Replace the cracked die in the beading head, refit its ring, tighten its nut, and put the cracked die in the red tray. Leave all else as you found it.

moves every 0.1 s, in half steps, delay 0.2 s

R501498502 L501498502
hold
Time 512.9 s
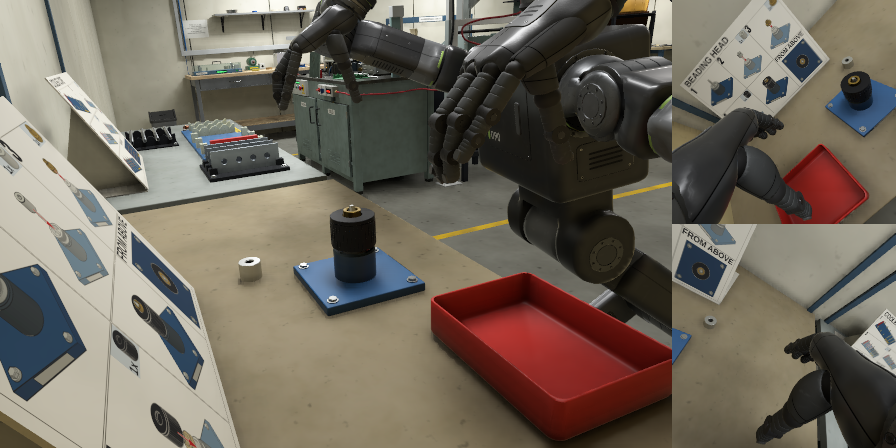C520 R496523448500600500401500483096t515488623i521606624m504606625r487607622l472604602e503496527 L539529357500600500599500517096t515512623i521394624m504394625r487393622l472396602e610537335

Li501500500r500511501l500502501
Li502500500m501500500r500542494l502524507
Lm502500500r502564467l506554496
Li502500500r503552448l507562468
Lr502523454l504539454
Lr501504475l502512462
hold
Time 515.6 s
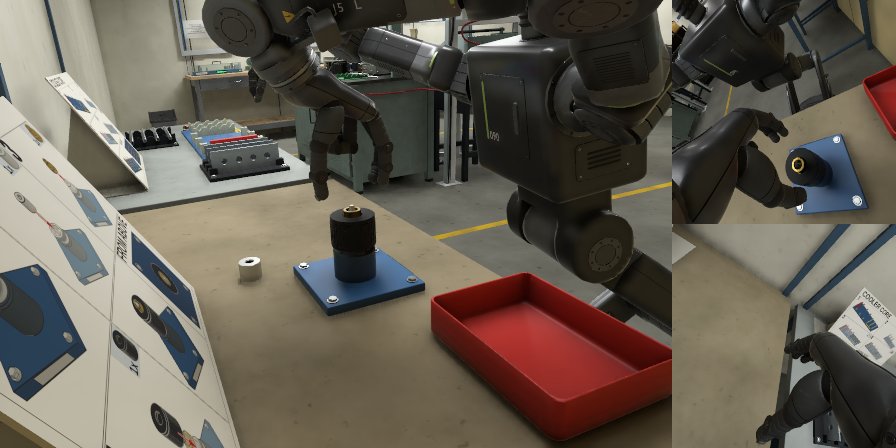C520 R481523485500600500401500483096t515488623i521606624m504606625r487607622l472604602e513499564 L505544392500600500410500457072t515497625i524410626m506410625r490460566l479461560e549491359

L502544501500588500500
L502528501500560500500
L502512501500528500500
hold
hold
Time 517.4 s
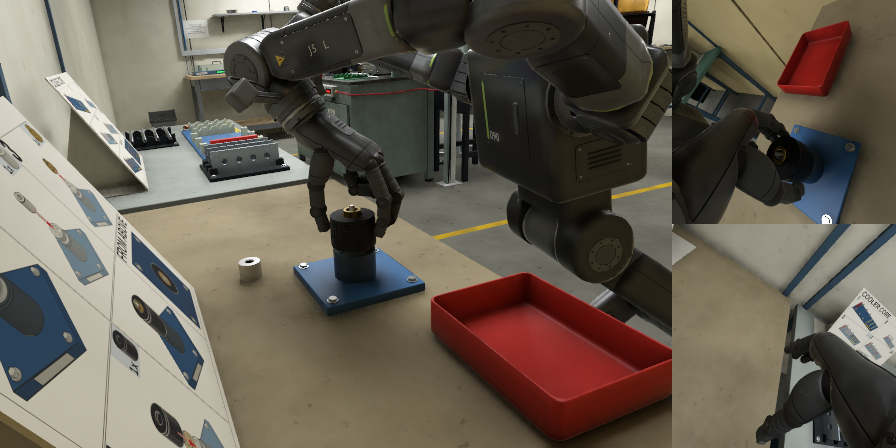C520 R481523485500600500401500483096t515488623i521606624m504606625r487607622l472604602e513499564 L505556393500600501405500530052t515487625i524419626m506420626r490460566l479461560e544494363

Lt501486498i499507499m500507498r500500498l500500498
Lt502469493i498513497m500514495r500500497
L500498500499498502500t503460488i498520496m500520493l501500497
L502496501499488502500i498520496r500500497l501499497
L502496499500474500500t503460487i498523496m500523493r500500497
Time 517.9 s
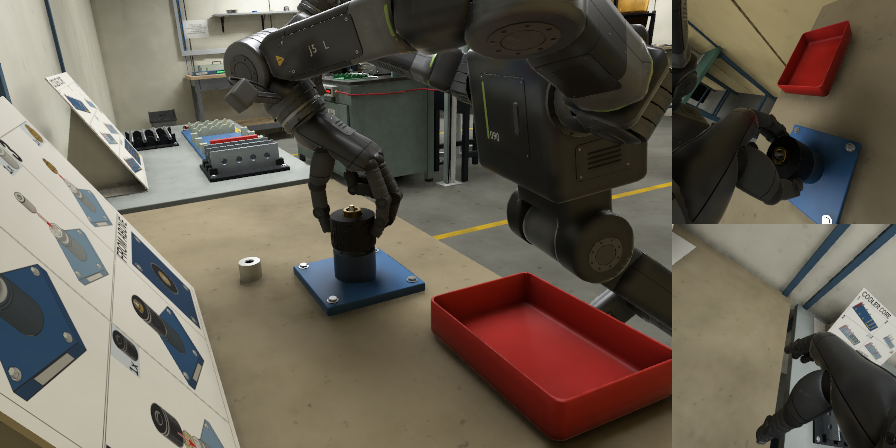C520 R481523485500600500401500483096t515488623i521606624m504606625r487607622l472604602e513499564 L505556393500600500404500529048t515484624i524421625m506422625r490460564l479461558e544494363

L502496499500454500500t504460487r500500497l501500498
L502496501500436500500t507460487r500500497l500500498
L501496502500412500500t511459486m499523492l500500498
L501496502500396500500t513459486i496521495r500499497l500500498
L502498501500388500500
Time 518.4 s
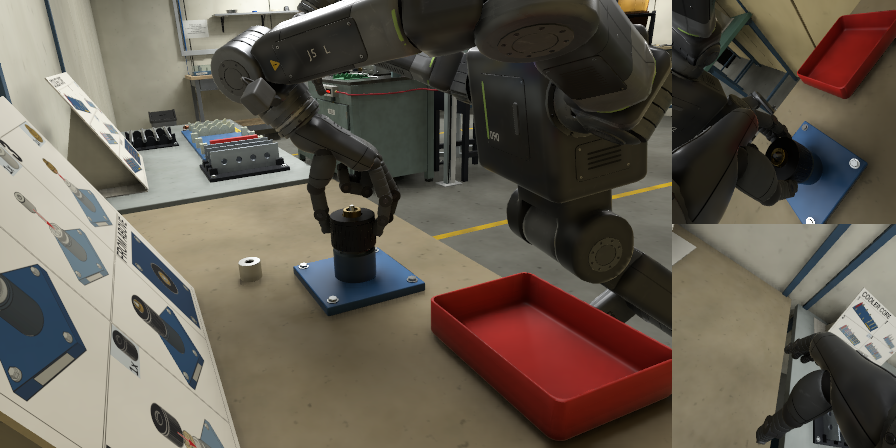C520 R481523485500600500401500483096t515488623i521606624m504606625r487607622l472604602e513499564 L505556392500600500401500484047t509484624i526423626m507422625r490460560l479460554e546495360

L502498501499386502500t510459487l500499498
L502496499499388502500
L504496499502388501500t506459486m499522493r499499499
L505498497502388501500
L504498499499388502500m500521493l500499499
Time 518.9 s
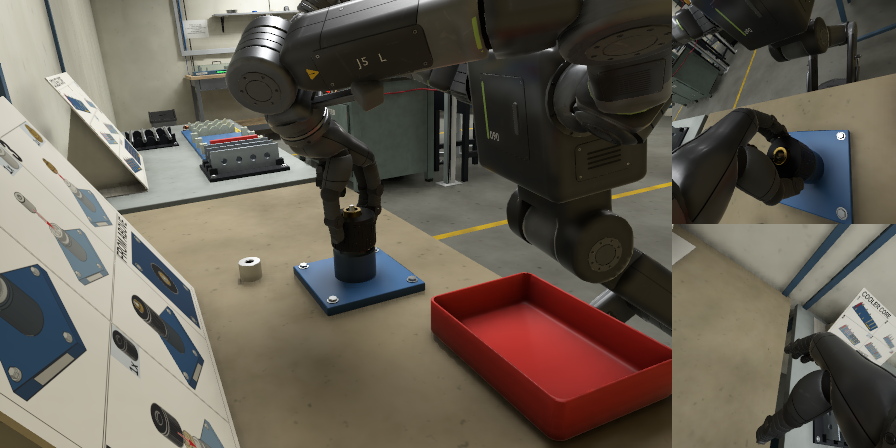C520 R481523485500600500401500483096t515488623i521606624m504606625r487607622l472604602e513499565 L504555393500600500459500409047t517485625i524422626m506423625r490459557l478459552e562496348

L504498499499388502500r500499499
L504498499499390502500
L504498501500394500500e580482488
L505498504500400500500
L505498504499408502500e547430527
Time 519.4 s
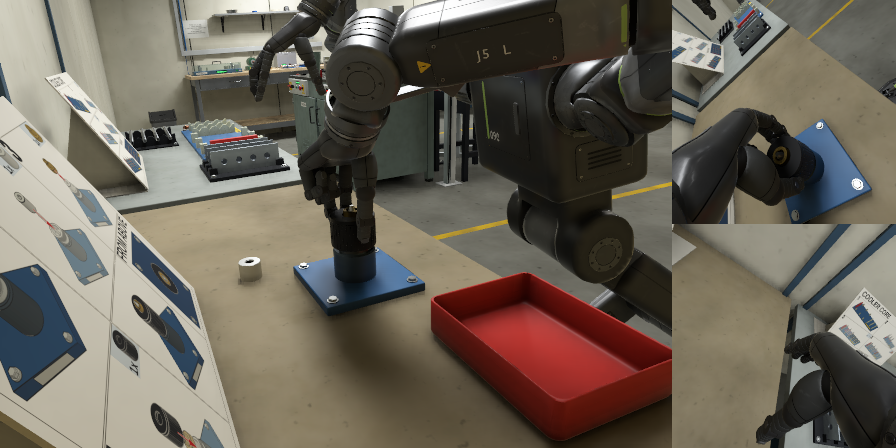C520 R481523485500600500401500483096t515488623i521606624m504606625r487607622l472604602e513499564 L504555392501600500553500415047t517485624i524422626m505423625r490458556l478458551e585495340

L503498505498416501500t503459486r500499499e525388561
L503498505498422501500e504354601
L503498503498434501500
L503496503500446500500e482390613
L503498503498454499500e482434580
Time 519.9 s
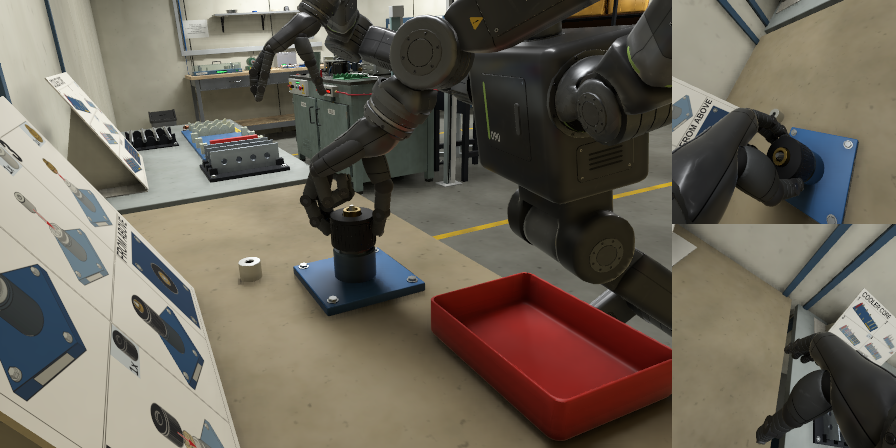C520 R481522485500600500401500483096t515488623i521606624m504606625r487607622l472604602e513499564 L505555392500600500596500472047t515485624i524423625m505423625r490457556l478458551e590468358

L503498503498456499500e487470542
L503498503498452499500e488490515
L503498503498436499500e479502502
L503498503498420501500e462512496
L501498502498406501500e441520494
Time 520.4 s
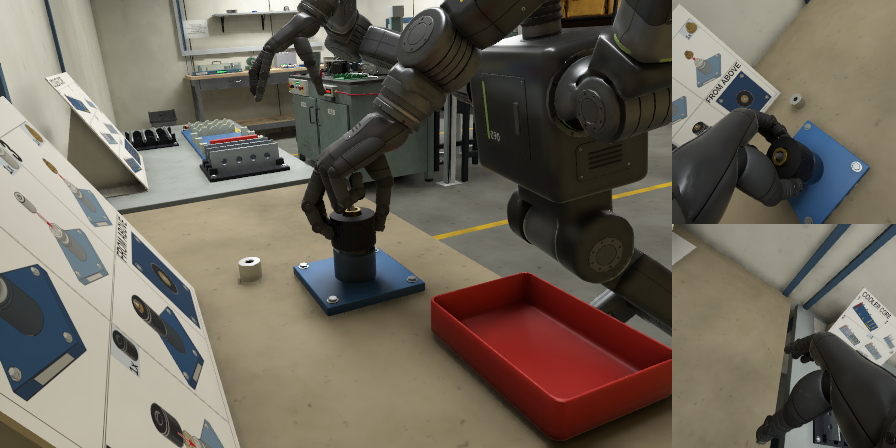C520 R481522485500600500401500483096t515488623i521606624m504606625r487607622l472604602e513499564 L505555392501600501598499518047t515485624i524423625m505423625r490457556l478458551e586460368

L501496502498396499500e419526499
L501496502498390499500e404536501
L499498502498390499500e397552499
L499496502498388499500e396566495
L499496502499390498500e405574493
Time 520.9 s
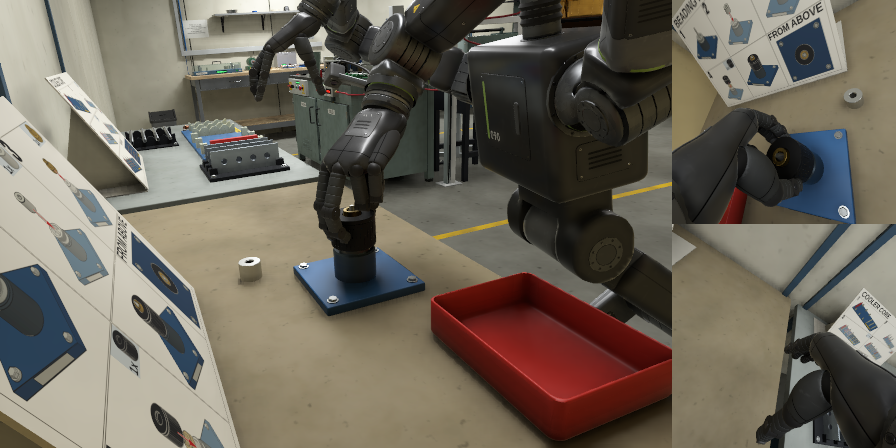C520 R481523485500600500401500483096t515488623i521606624m504606625r487607622l472604602e513499564 L505555392499600501546500589047t514485624i524423625m505423625r490457556l478458551e566468366

L499496502499402498500e421572493
L499496502498422499500e445558496
L499496502498450499500e468538497
L500496500500478500500t507458486
hold
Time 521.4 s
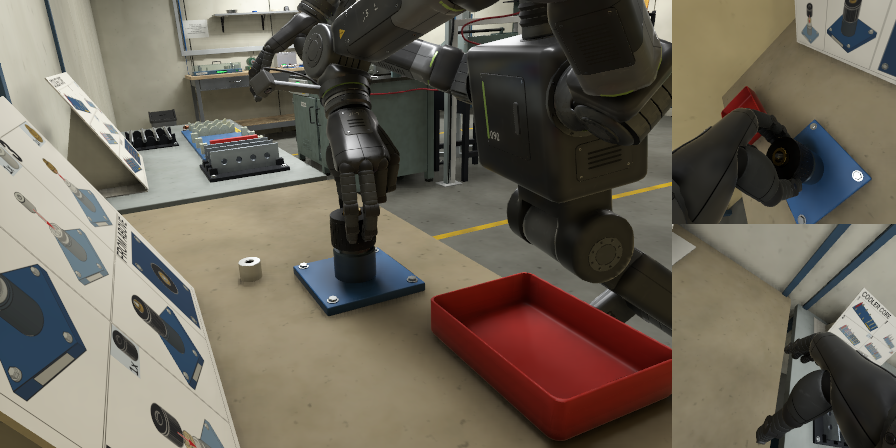C520 R481523485500600500401500483096t515488623i521606624m504606625r487607622l472604602e513499564 L505555392500600500472500596047t514485624i524423625m505423625r490457556l478458551e550483365

hold
L500498500498504499500t505469493i498515497m500515496
L499496502498506499500t501491499i499505499m500505499
L499496502500512500500t499501500i500499500m500499500
L498498499500520500500t499501500i500499500m500499500
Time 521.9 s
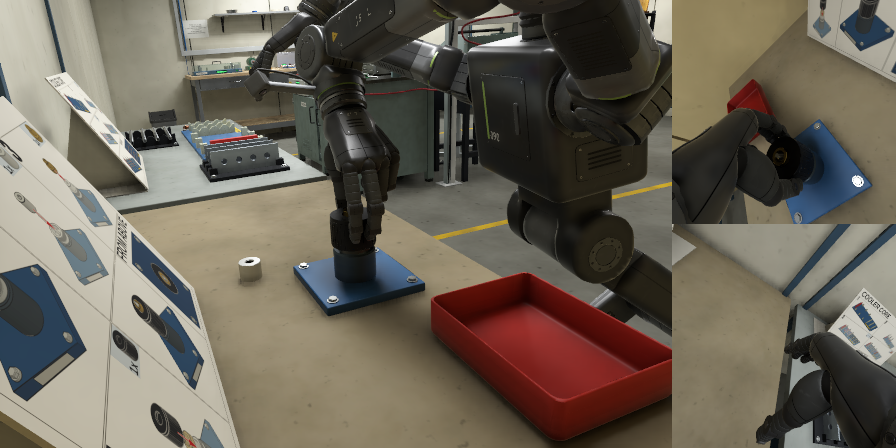C520 R481522485500600500401500483096t515488623i521606624m504606625r487607622l472604602e513499564 L505555392500600500471500596048t515486624i524422625m505423626r490457556l478458551e549484364

L500498500500540500500t499502500i500499500m500499500
L500496500499562502500t500502500i500498500m500498500
L502496501499586502500t500506499i500494500m501495499r500501502l500501501e542508460
L502498501500602500500t501508499i500491500m501490499r500502504l500502504
L504498499500608500500t501505500i500494500m501492500r500502507l500501503
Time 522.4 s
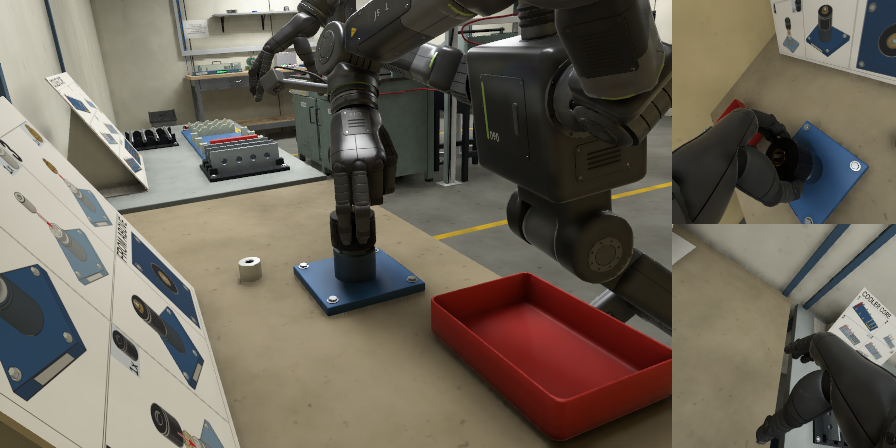C520 R481523486500600500401500483096t515488623i521606624m504606625r487607622l472604602e513499564 L504555392500600500513500599056t514489624i524418625m505419625r490457556l478458551e555484359

L504498499500610500500t501501500i500499500m501497500l501501505e584544427
L502498501499612502500m500502500
L502498501499612502500t500498500r500500502l500500503
L502498501499608502500r500500502l500500502
L502498501500604500500r500500502e574574458
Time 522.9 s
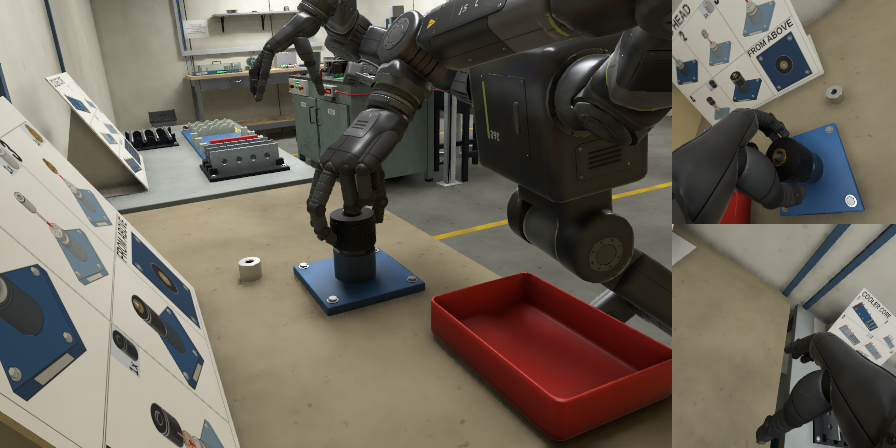C520 R481523485500600500401500483096t515488623i521606624m504606625r487607622l472604602e513499564 L505555393501600500590499544065t515494624i524414625m506413625r490459563l478460557e577495342

L500496500502598501500r500500502l501500501
L500498500502594501500l501500501
L502498501502590501500
L502498501500590500500
L500496500502590501500l500501501
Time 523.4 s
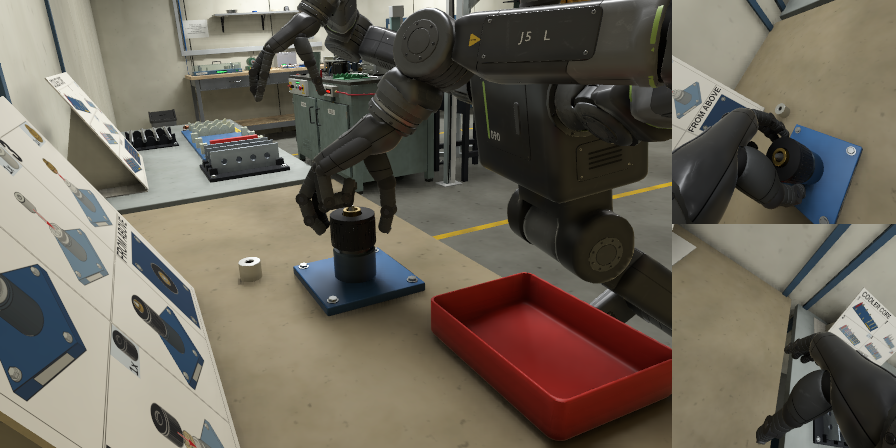C520 R481523485500600500401500483096t515488623i521606624m504606625r487607622l472604602e513499564 L505555392501600500592499460064t515493624i524414625m506414625r490459565l479460559e589508335

L501498502502594501500e466506503
L501498502499600502500
L502498501499604502500
L501496502500610500500
L501498502500612500500
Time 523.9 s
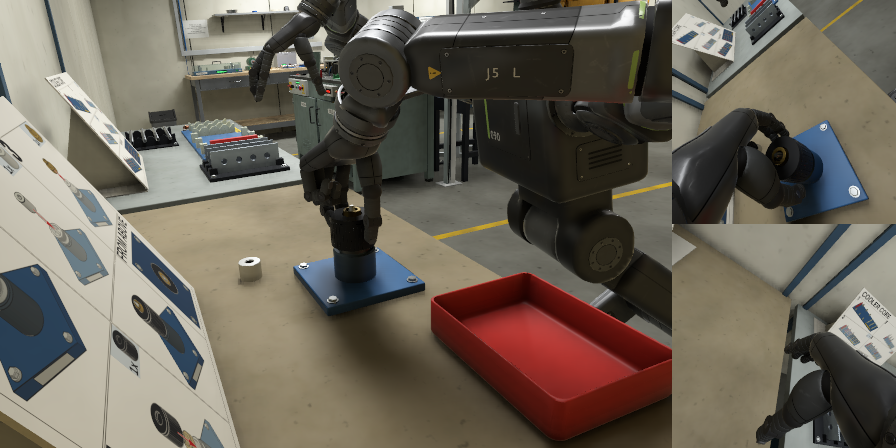C520 R481523485500600500401500483096t515488623i521606624m504606625r487607622l472604602e513499564 L505555392500600499531499405064t515493624i524414625m506414625r490459566l479461560e580508337

L501498504500612500500
L501498502500612500500
L501498502498614499500e413466559
L502498501498612499500
L502496501498612499500e435460563
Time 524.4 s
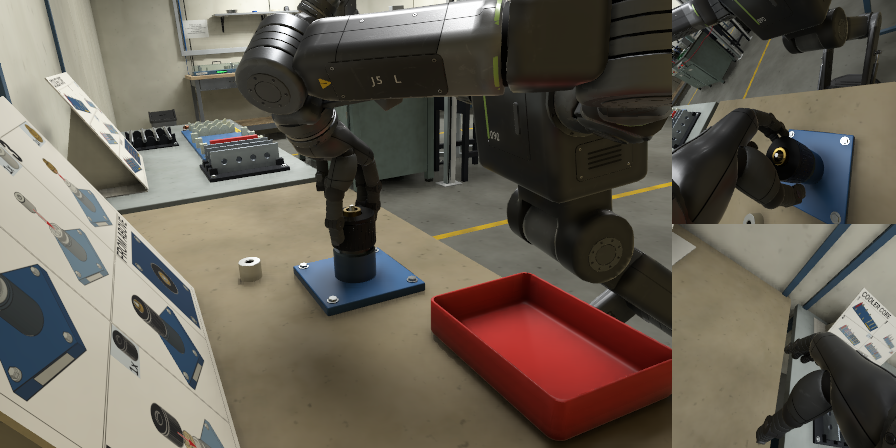C520 R481523485500600500401500483096t515488623i521606624m504606625r487607622l472604602e513499564 L505555392500600501437500423064t515493624i524414625m506414625r490459566l479461560e557503348

L502498501498614499500
L502498501498614501500
L502498501498600501500e470474542
L502498499498578501500
L502496499498550501500
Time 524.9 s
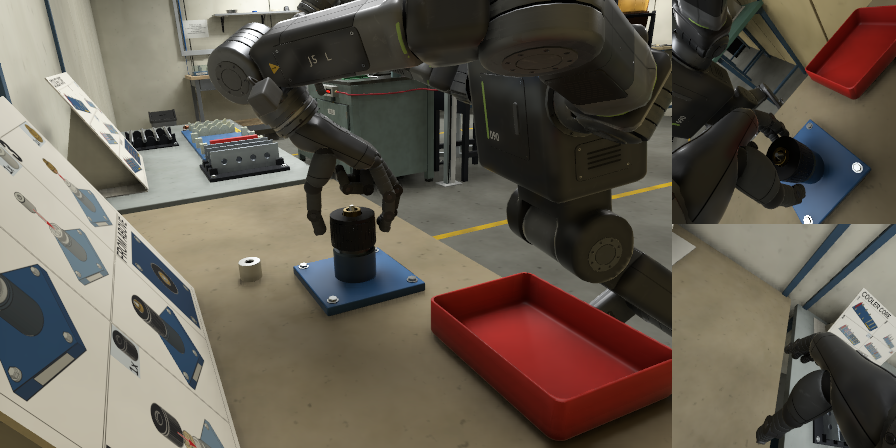C520 R481523485500600500401500483096t515488623i521606624m504606625r487607622l472604602e513499564 L505555393500600501400500508064t515493624i524414625m506414625r490459566l479461560e545496360

L502498501498522499500
hold
hold
hold
L502498499500498500500t500495500i500503500m500503500
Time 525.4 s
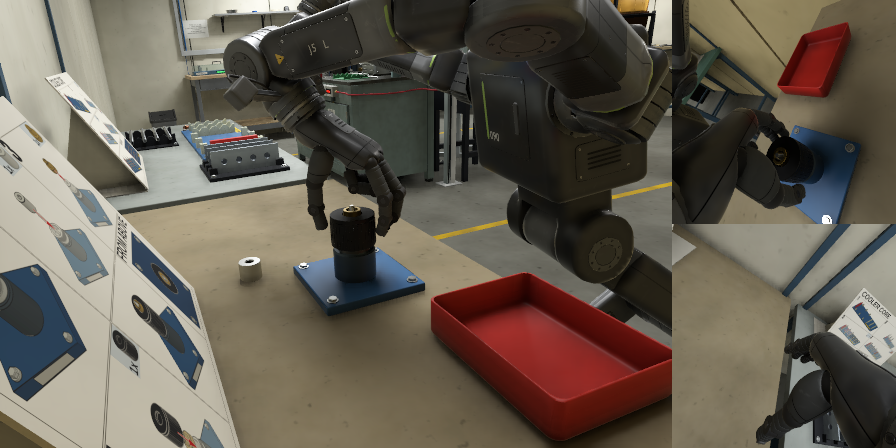C520 R481523485500600500401500483096t515488623i521606624m504606625r487607622l472604602e513499564 L505555393500600500405500530064t515493624i524414625m506414625r490459566l479461560e544494363

L502498499500496500500t500490500i500509500m500509500
L502498499500488500500t500487500i500512500m500512500
L502498501499480502500t500488500i500512500m500512500
L502498501499462502500t501494500i499502500m500502500
L502498501500440500500t503477496i498508498m500508497r500500498l500499498
L502500501500416500500t504462490i498516497m500515495r500500497l501500497
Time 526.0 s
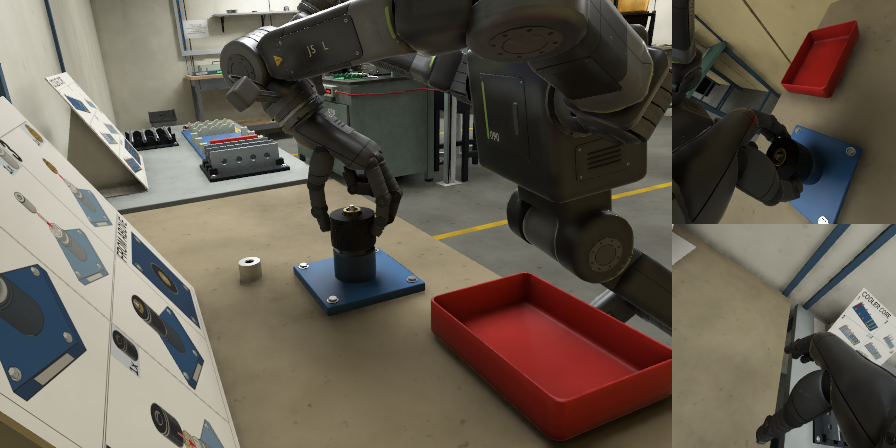C520 R481523485500600500401500483096t515488623i521606624m504606625r487607622l472604602e513499564 L505555392500600500402500520050t514487624i525422626m506421626r490459566l479461560e544494362

L502500501500400500500t504459487i498519496m500518494
L502498501502390501500t504458486i498522495m499521493r500500497l501499497
L504498501502388501500r500500497l501500497
L504498501500388500500
L501498502500388500500r500500497l500500498
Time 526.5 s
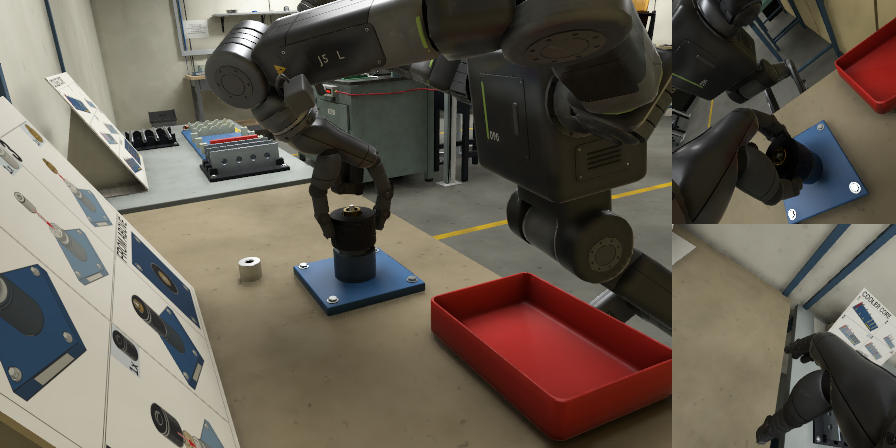C520 R481523485500600500401500483096t515488623i521606624m504606625r487607622l472604602e513499564 L505555392500600500419500441048t515484624i525422625m506421625r490460562l479460556e554496353

L501498502500388500500
L501498502499390502500
L499498502499388502500m500521494r500499498l500499498e594498467
L500498500502388501500
L500498500502392501500
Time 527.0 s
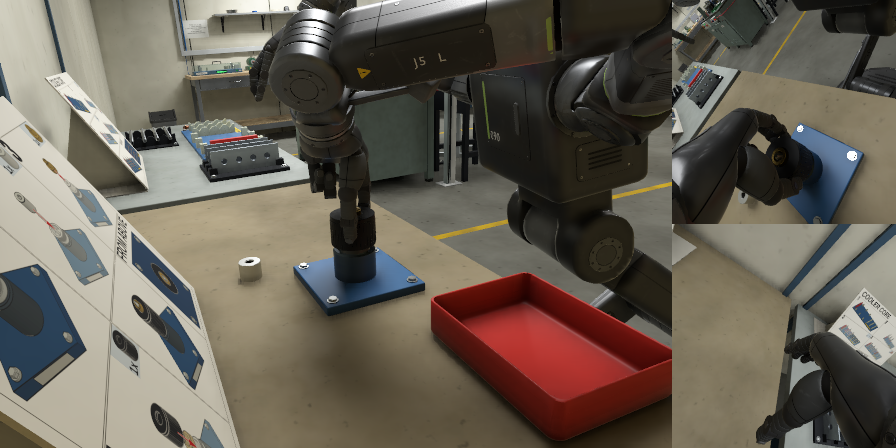C520 R481522485500600500401500483096t515488623i521606624m504606625r487607622l472604602e513499564 L505555392500600499505499400048t515484624i525422625m506421625r490460559l479460553e576497342

L499498502499398502500r499499499l500499499
L499498502499406502500e546440521
L499498502500414500500e528398551
L498498501500420500500r500499499
L498498499500428500500
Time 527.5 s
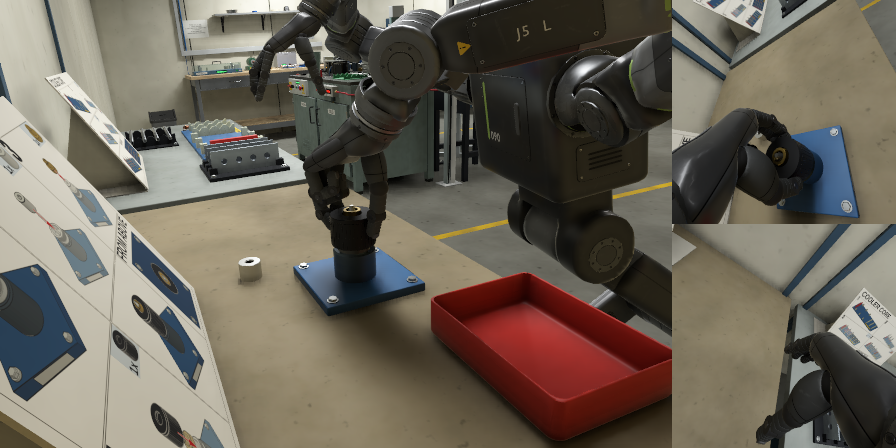C520 R481522485500600500401500483096t515488623i521606624m504606625r487607622l472604602e513499564 L505555392500600500581500441048t515484624i525422625m506421625r490458557l478459551e591484345

L500498500502438501500e485386610
L500498500500442500500e479418594
L500498500500444500500e480456559
L500500500500434500500e477486523
L501498498500422500500e467506499
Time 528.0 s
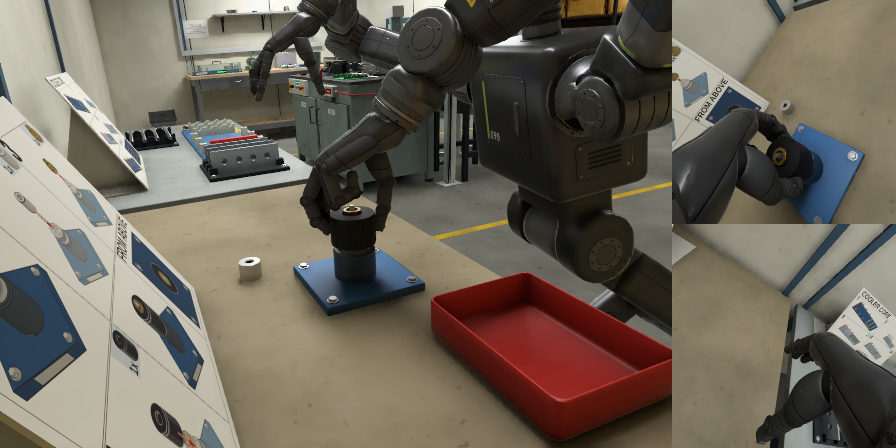C520 R481523486500600500401500483096t515488623i521606624m504606625r487607622l472604602e513499564 L505555393501600500600499495048t515484624i525422625m506421625r490458556l478459551e588460367

L501498498499410502500e450516493
L499498498499400502500e429524495
L501498498500392500500e411534499
L501498498500386500500e399548498
L501498498500386500500e396562493
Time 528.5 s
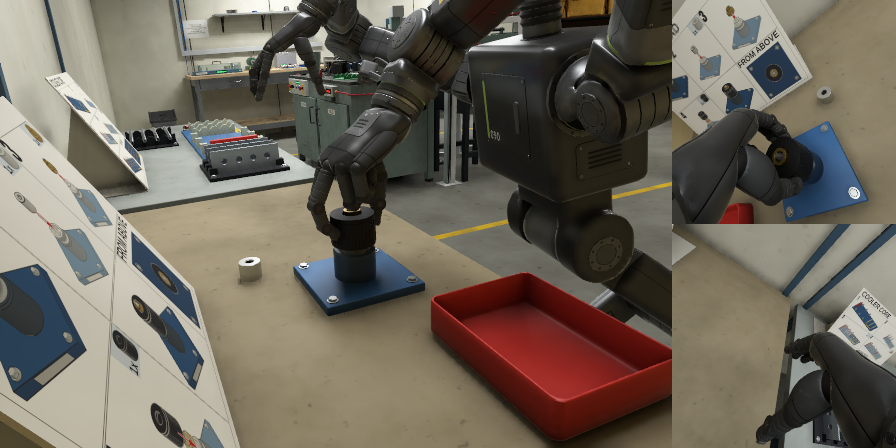C520 R481523486500600500401500484096t515488623i521606624m504606625r487607622l472604602e513499564 L505555393500600500576500565048t515485624i525422625m506422625r490458556l478459551e574464367

L501498498500386500500t505458486e401574490
L502498499501392498500e415574492
L502498499501412498500e438564493
L504498499501438498500e460546495
L504498499500466500500
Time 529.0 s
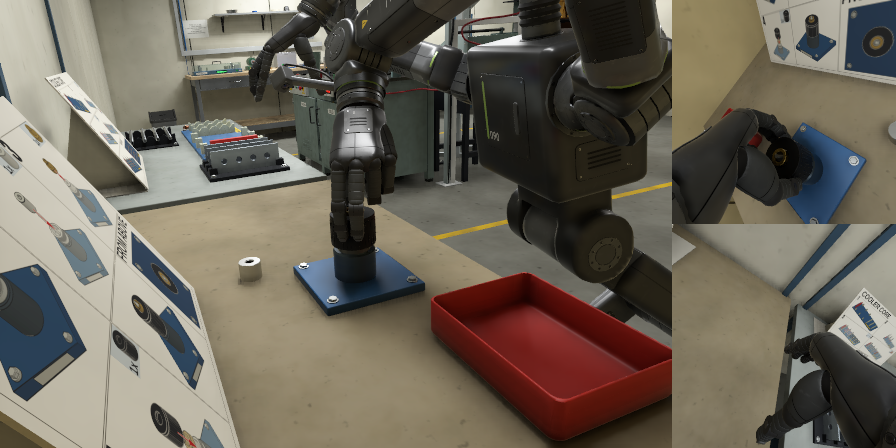C520 R481523485500600500401500483096t515488623i521606624m504606625r487607622l472604602e513499564 L505555392500600500490500600048t515485624i525423625m506422625r490458556l478459551e552481365

hold
hold
hold
L502498499501502498500t505462489i497519496m499518495
L502498499501504498500t502482497i499509499m500509498
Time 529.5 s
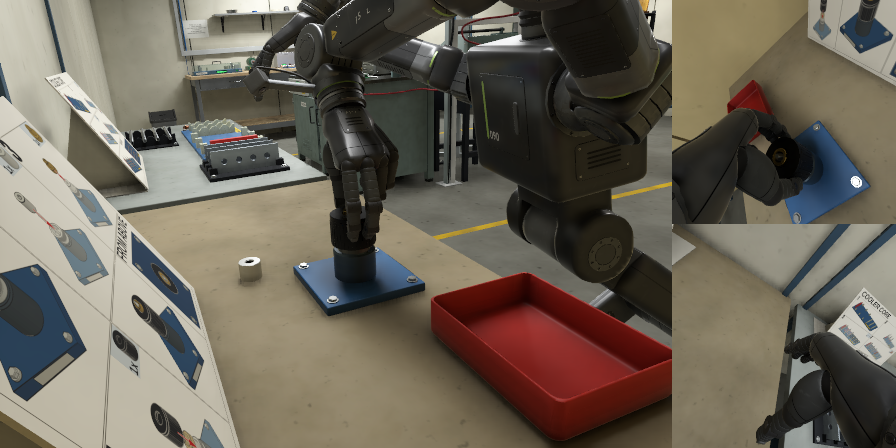C520 R481523486500600500401500483096t515488623i521606624m504606625r487607622l472604602e513499564 L505555392500600500470500595048t515485624i525422625m506422625r490458556l478459551e549483365

L502498499500510500500t499500500i501500500m501500500
L502498501500520500500t499501500i501499500m501499500
L502498501500538500500t499501500i500498500m500498500
L502498501500560500500t500501500i500498500m500498500e524508473
L502500501500584500500t500502500i500496500m500496500
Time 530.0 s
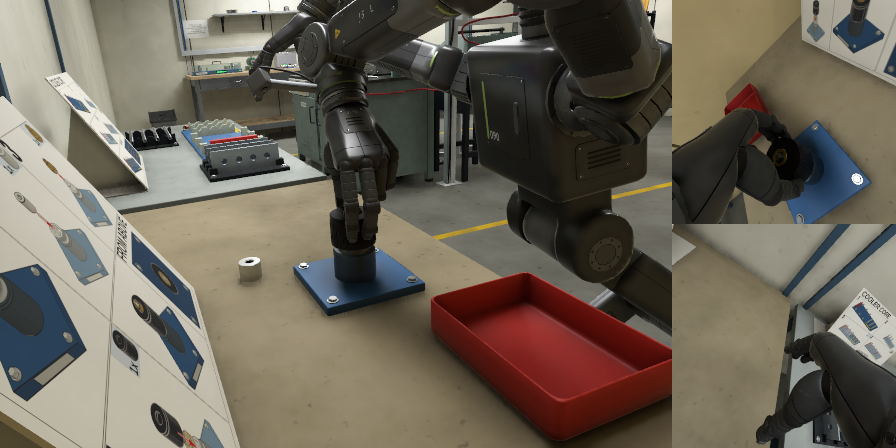C520 R481523485500600500401500483096t515488623i521606624m504606625r487607622l472604602e513499564 L505555392500600500480500598052t515488625i525421625m507420625r490458556l478459551e551483363

L502500501500600500500t500509499i499491500m500491500r500500503l500500503
L504498501499610502500t500506500i499493500m500493500r500501504l500501503
L504498499499612502500t500503500i499497500m500497500r500502507l501502506e586544426
L502498499500612500500m500501500r500501504
L502498501500612500500r500499503l500500503
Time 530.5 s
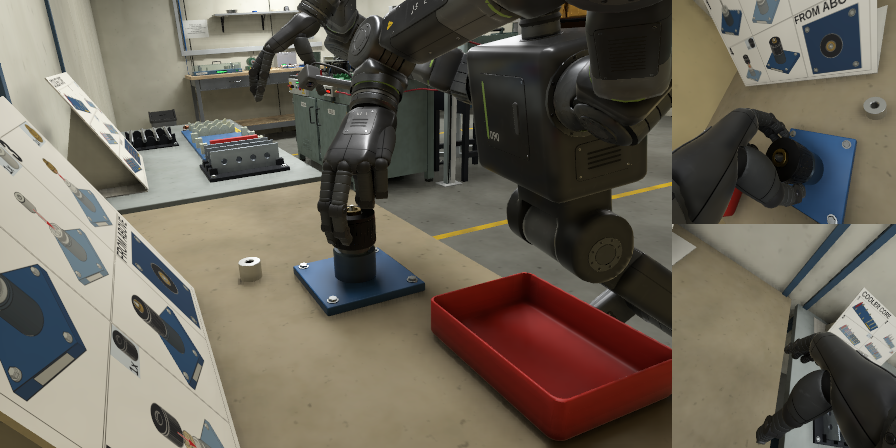C520 R481522485500600500401500483096t515488623i521606624m504606625r487607622l472604602e513499564 L505555392500600500558500582067t515495624i524413625m506412625r490458559l478459554e567488349

L502498501502608501500t500499500i500501500r500500502l500500502e590578444
L502498501502604501500r500501503l500500502
L500498500502598501500
L500498500502594501500
L500498500502590501500
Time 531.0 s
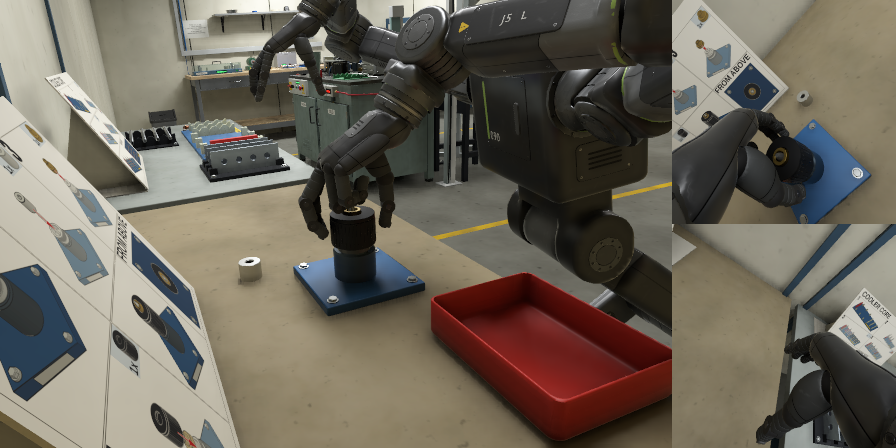C520 R481523485500600500401500483096t515488623i521606624m504606625r487607622l472604602e513499564 L505555392501600499600499500065t515493624i524414625m506413625r490460565l479460559e587505337

L502498501502590501500e502524494
L501496502502590501500
L501498502502594501500
L499496502500598500500
L502498501500604500500
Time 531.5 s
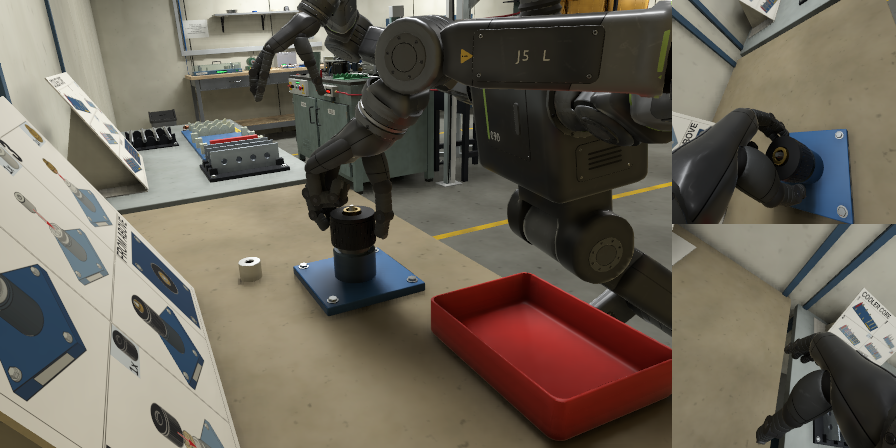C520 R481523485500600500401500483096t515488623i521606624m504606625r487607622l472604602e513499564 L505555392501600500569499428065t515493624i524414625m506413625r490460566l479460559e586509336

L501498502500608500500e420496522
L501498502502612501500
L501498502502614501500e407476543
L501498502500614500500
L501498502498612501500e412468559
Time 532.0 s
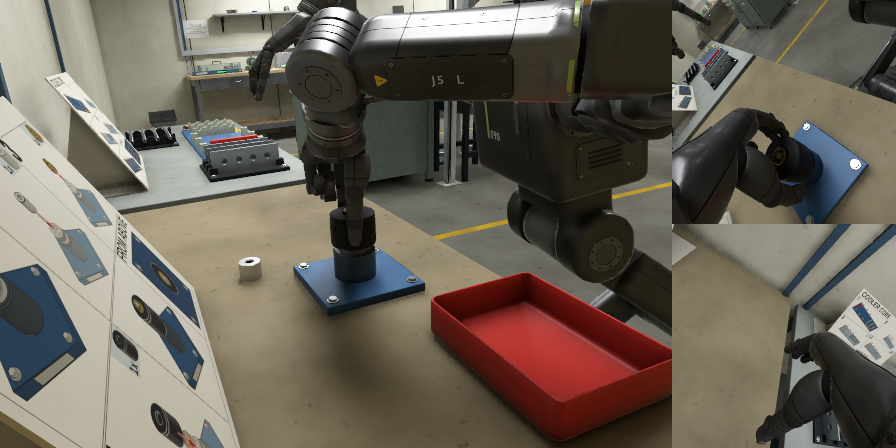C520 R481522485500600500401500483096t515488623i521606624m504606625r487607622l472604602e513499564 L505555392500600501482501402065t515493624i524414625m506413625r490460566l479460559e566506342

L501498502498614501500
L501498502498614501500e433464563
L502498501498612499500
L502498501498612499500e458476549
L502498501498598499500e472470542
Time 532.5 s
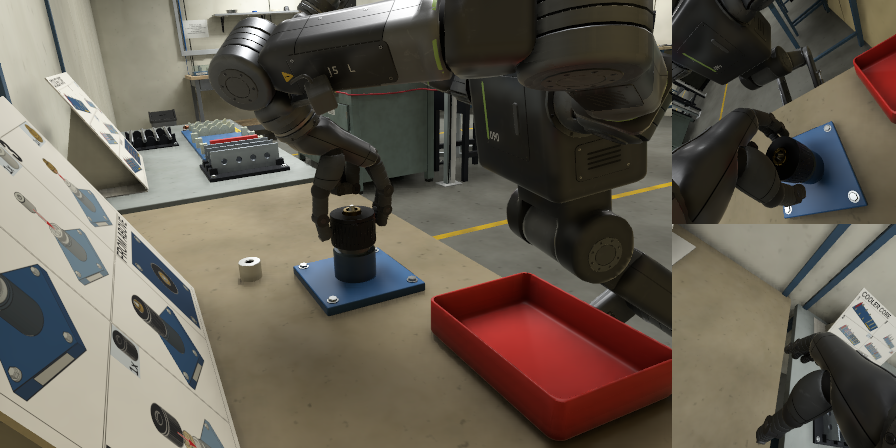C520 R481523485500600500401500483096t515488623i521606624m504606625r487607622l472604602e513499564 L505555393500600501407500462065t515493624i524414625m506413625r490460566l479460559e548498356

L502498499498580501500
L502496499498550501500
L502498501498522501500
hold
L501498498500500500500
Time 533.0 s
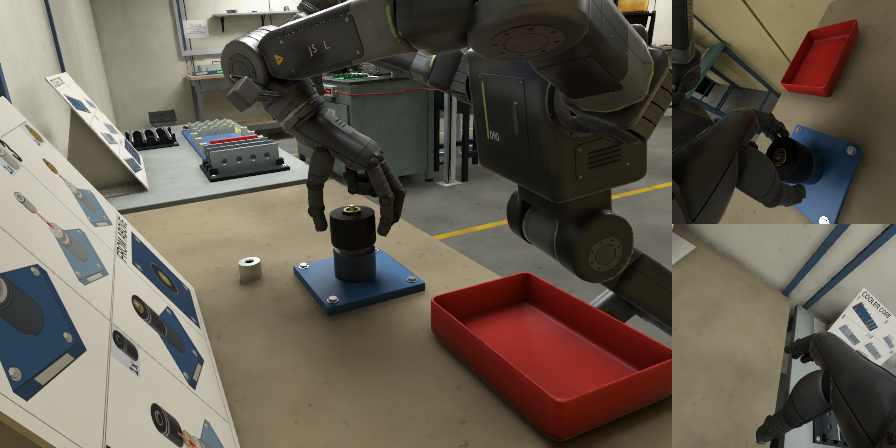C520 R481523486500600500401500483096t515488623i521606624m504606625r487607622l472604602e513499564 L505555392500600501404500529065t515493624i524414625m506413625r490460566l479460559e544494362

hold
L502498501
Lt500497500i500503500m500503500
L502498501500498500500t500491500i500509500m500509500
L502498501500494500500t500488500i500512500m500512500
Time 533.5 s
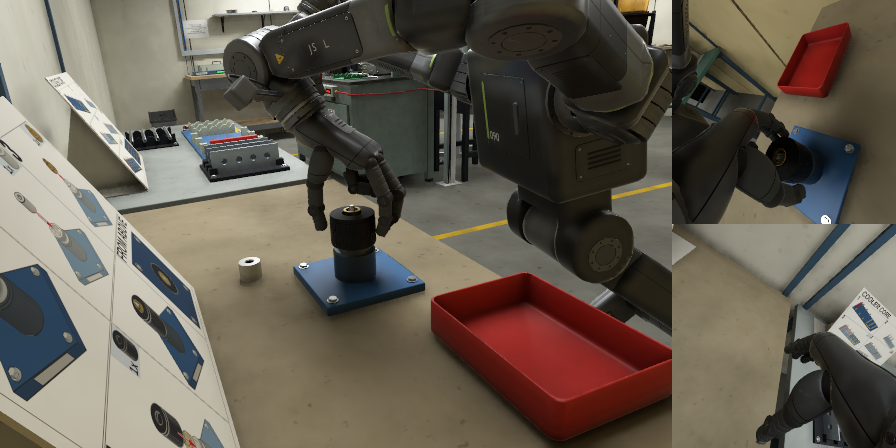C520 R481523485500600500401500483096t515488623i521606624m504606625r487607622l472604602e513499564 L505555392500600500404500530064t515493624i524414625m506414625r490460566l479460559e544494362

L502498501500488500500t500489500i500512500m500512500
L502498501500480500500t500501500i500501500m500501500
L502498501500460500500t502484498i499507499m500507498r500500499l500500499
L501500502499438502500t503468492i498514497m499514495r500500497l500500497
L502498501499414502500t505458487i497520495m499519493l501500497
